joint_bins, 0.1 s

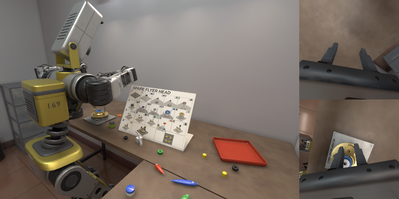R joints 96 -20 -99 71 -68 65 -37, 298 244 106, -20 28 -94, 83 56 -1, 27. L joints 118 85 -112 90 -88 95 -147, 379 514 146, 0 0 -100, -48 88 0, 58. Torso joints 362. Base. Camera -273 -723 453, 75 60 -28, 63 -78 1

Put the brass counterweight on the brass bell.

126 128 126 128 127 127 128 1 128 128 128 128 128 128 128 134 128 128 128 128
